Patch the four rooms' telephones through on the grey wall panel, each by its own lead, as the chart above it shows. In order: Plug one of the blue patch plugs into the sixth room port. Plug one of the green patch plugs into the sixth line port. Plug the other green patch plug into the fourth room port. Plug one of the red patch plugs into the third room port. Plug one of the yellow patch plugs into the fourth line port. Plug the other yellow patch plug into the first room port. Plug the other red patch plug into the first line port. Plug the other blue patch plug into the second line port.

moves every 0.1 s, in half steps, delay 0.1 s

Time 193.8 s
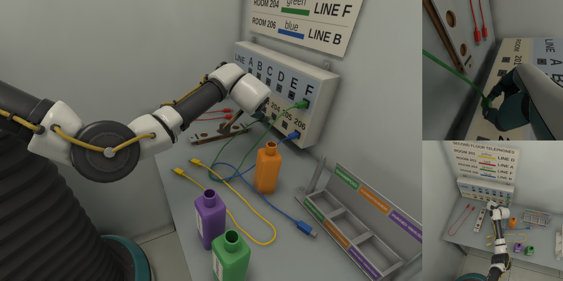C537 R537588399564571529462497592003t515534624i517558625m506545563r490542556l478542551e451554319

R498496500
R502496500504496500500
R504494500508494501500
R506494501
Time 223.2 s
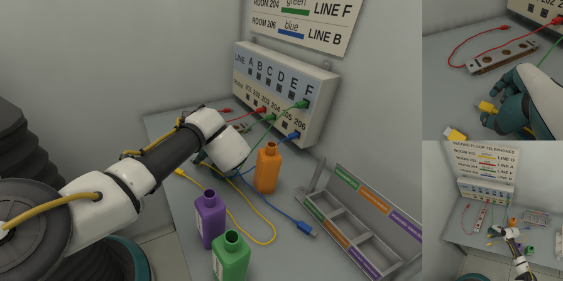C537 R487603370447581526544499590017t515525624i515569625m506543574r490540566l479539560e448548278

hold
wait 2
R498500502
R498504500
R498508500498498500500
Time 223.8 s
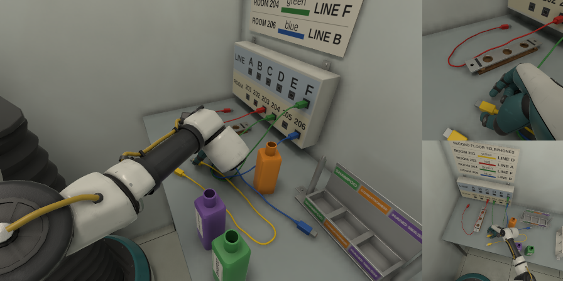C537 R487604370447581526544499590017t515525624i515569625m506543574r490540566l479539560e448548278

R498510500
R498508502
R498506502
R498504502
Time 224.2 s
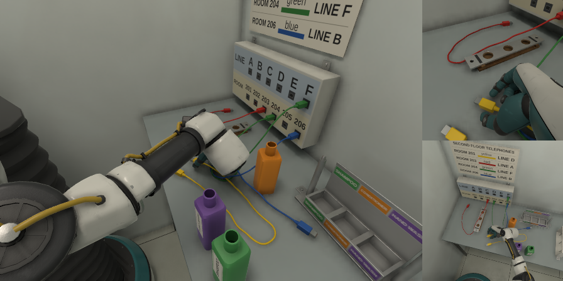C537 R487606369447581525543500590017t515525624i515569625m506543574r490540566l479539560e447550280

R498502500
hold
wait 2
Rt500504500i500496500
hold
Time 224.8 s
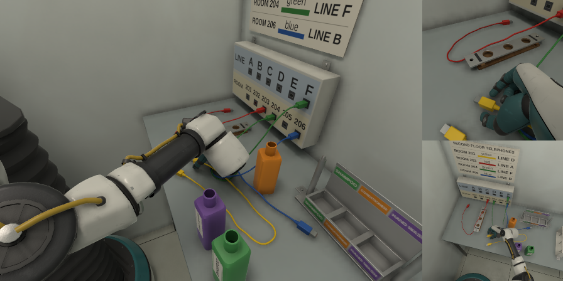C537 R487607369447581525543500590016t515525624i515569625m506543574r490540566l479539560e447551280

Rt500504500i500496500
Rt500503500i500496500
Rt500503500i500496500
Rt500503500i500495500
Rt500503500i501495500
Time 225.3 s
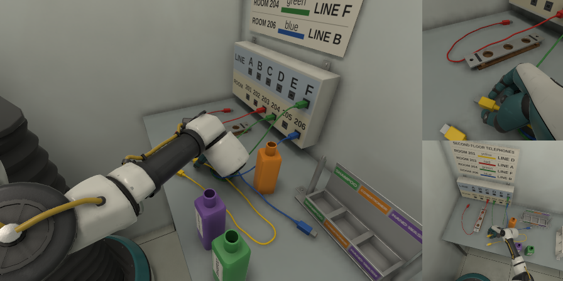C537 R487607369447581525543500590008t515530624i515563625m506544574r490540566l479539560e447551280

Rt500503500i501495500
Rt500499500i500499500
Rt500510497i501490496m500500499r500500499l500500499
Rt502522492i504478491m500500497r500500497l500500497
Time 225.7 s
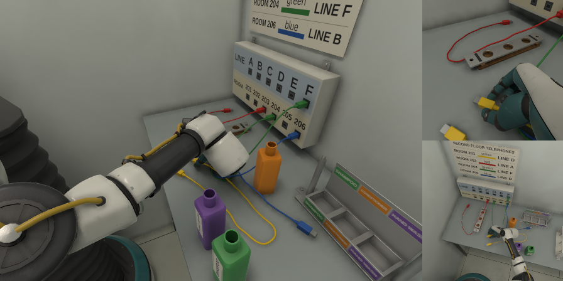C537 R487607369447581525543500590006t515531624i516560626m506544574r490540566l479539559e447551280

Rt503532487i506470485
Rt504530487i505471486m500500497r500500497
Rm500500497r500500497l501501498
Rm500500497l501501498
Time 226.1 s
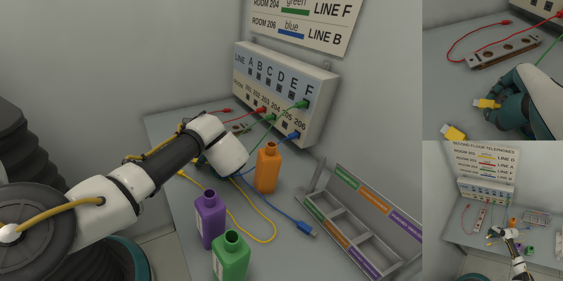C537 R487607369447581525543500590002t512534624i517558625m507544571r490540563l479540557e447551280

Rt506529488m500500497r500500497l501501498
Rm500500497r500500497l500500498
hold
R502484496m500500497r500501497l500500498
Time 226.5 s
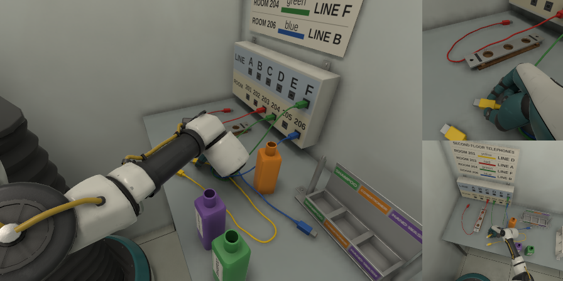C537 R487607369447581525543500590002t513534624i516558625m507544567r490540559l479540554e447551280

R509464489498502500500
R520442484492502499500
R526428483488504501500m500501498r500501499l500501499
R527426493485514504500
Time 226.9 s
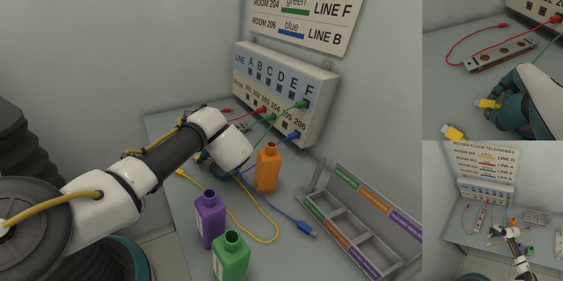C537 R490599367448582523544503590002t512534624i516558625m507544565r490541557l479541552e452541276

R525432507481524506500
R522444517479530504500r499501499l500501499
R520452520480532502500
R518460518482532498500
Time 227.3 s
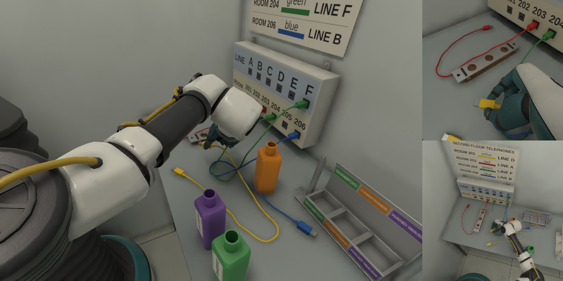C537 R495587367448583521557515581003t512534624i516558625m507545563r490542556l478542551e455536275

R518466518484534496500
R518470518487536494500
R516474518489536493500
R516478518491538493500
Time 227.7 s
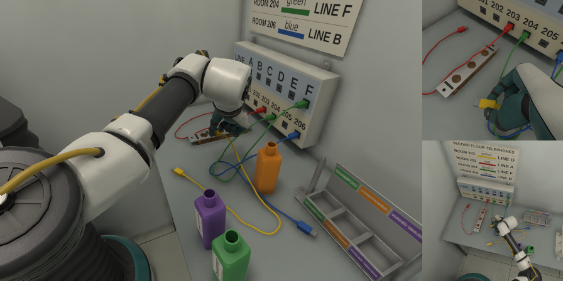C537 R500580372457587524577522560003t512534624i516558625m507545563r490542556l478542551e454541280

R516482518495538493500
R514482516497538492500
R515484514499538492500
R515484514501538494500
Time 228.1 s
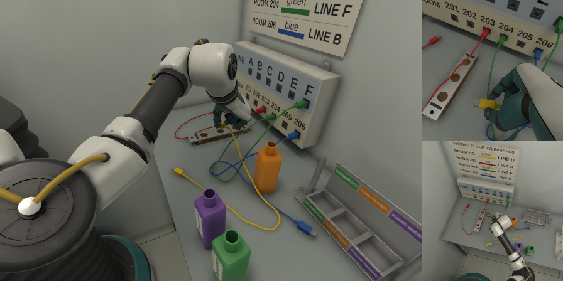C537 R504576375469590531592519535003t512534624i516558625m507545563r490542556l478542551e451549287

R513486514503538494500
R513486514505538494500
R513486514505538494500
R513486514506538497500
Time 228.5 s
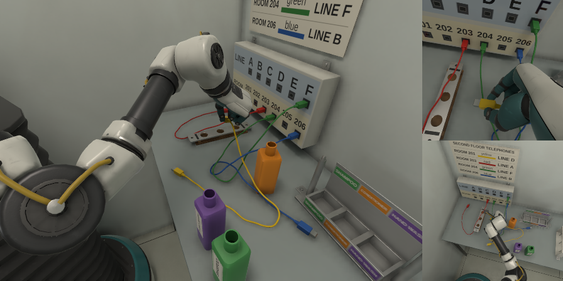C537 R508574378483590540598515509003t512534624i516558625m507545563r490542556l478542551e447557296

R511488513506536497500
R511488513506536497500
R513486514506538497500
R513486514506538497500
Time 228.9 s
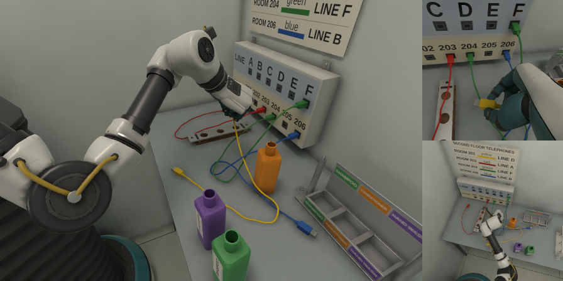C537 R511572381495588547598513486003t512534624i516558625m507545563r490542556l478542551e443562304

R511488513506538497500
R511488513506538499500
R513486514506538499500
R514486516506538499500
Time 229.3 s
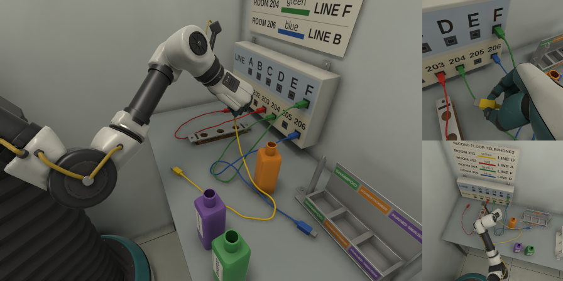C537 R515569384511585551589514457003t512534624i516558625m507545563r490542556l478542551e438565321

R512486515504538498500
R512486517502540498500
R514486518500540496500
R514484518498538496500
